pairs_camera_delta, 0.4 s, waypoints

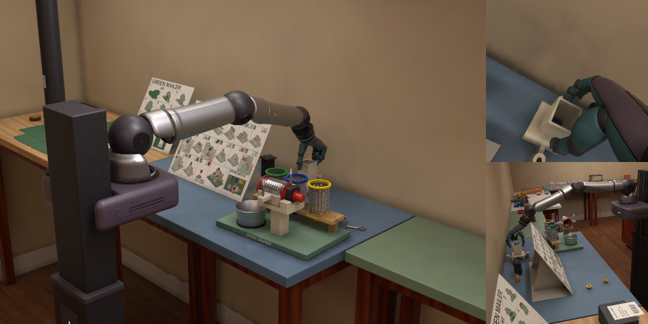R 231 7 2376, -12 89 44, 73 -22 65, 66, tips 15 7 124, 24 87 125, 7 88 125, -10 40 66, -22 39 60. Base. Camera 1759, 0 -95 -32

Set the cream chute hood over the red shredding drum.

position x=+0 y=+0 z=+0 grip=-11 thumb thumb_x=+0 thumb_y=+5 thumb_z=+0 index index_x=+0 index_y=-6 index_z=+0 middle middle_x=+0 middle_y=-6 middle_z=+0 ring ring_x=+0 ring_y=+0 ring_z=+0 little little_x=+0 little_y=+0 little_z=+0 | base forward=+0 left=+0 turn_left=+0.0
